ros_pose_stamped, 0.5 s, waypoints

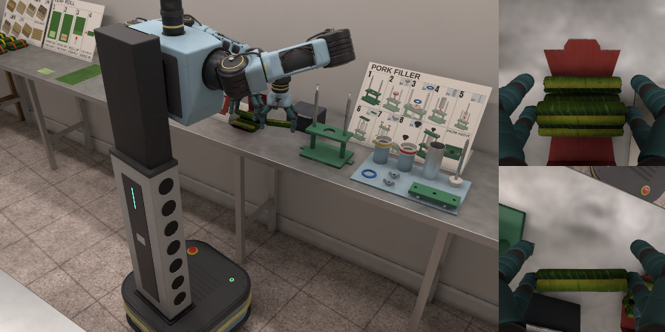R 370 -144 876, -1 0 -100, -50 87 0, 93, tips 19 -55 131, 19 55 131, -19 54 131, -19 -55 131. L 398 46 844, -29 -5 -96, -17 99 0, 93, tips 19 55 131, 19 -54 131, -19 -54 131, -19 53 131. Base. Camera -738 -1045 1639, 61 57 -55, 69 -73 0
right_pose: {position: {x: 0.3696, y: -0.1443, z: 0.8760}, orientation: {x: 0.258, y: -0.966, z: 0.000, w: 0.004}}
right_gripper: {position: 0.0934}
right_thumb: {thumb_x: 0.0186, thumb_y: -0.0547, thumb_z: 0.1313}
right_index: {index_x: 0.0186, index_y: 0.0549, index_z: 0.1312}
right_middle: {middle_x: -0.0186, middle_y: 0.0544, middle_z: 0.1307}
right_ring: {ring_x: -0.0186, ring_y: -0.0547, ring_z: 0.1310}
left_pose: {position: {x: 0.3976, y: 0.0457, z: 0.8435}, orientation: {x: 0.084, y: -0.986, z: 0.014, w: 0.146}}
left_gripper: {position: 0.0927}
left_thumb: {thumb_x: 0.0187, thumb_y: 0.0549, thumb_z: 0.1310}
left_index: {index_x: 0.0186, index_y: -0.0540, index_z: 0.1313}
left_middle: {middle_x: -0.0186, middle_y: -0.0544, middle_z: 0.1310}
left_ring: {ring_x: -0.0186, ring_y: 0.0535, ring_z: 0.1313}
base: {forward: 0.0000, left: 0.0000, turn_left: 0.000}

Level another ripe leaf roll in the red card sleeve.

right_pose: {position: {x: 0.3697, y: -0.1443, z: 0.8760}, orientation: {x: 0.258, y: -0.966, z: -0.001, w: 0.003}}
right_gripper: {position: 0.0930}
right_thumb: {thumb_x: 0.0186, thumb_y: -0.0542, thumb_z: 0.1312}
right_index: {index_x: 0.0186, index_y: 0.0553, index_z: 0.1309}
right_middle: {middle_x: -0.0186, middle_y: 0.0518, middle_z: 0.1313}
right_ring: {ring_x: -0.0186, ring_y: -0.0515, ring_z: 0.1314}
left_pose: {position: {x: 0.3980, y: 0.0463, z: 0.8253}, orientation: {x: 0.085, y: -0.989, z: 0.012, w: 0.121}}
left_gripper: {position: 0.1117}
left_thumb: {thumb_x: 0.0187, thumb_y: 0.0659, thumb_z: 0.1310}
left_index: {index_x: 0.0186, index_y: -0.0660, index_z: 0.1313}
left_middle: {middle_x: -0.0186, middle_y: -0.0644, middle_z: 0.1328}
left_ring: {ring_x: -0.0186, ring_y: 0.0653, ring_z: 0.1321}
base: {forward: 0.0000, left: 0.0001, turn_left: 0.000}
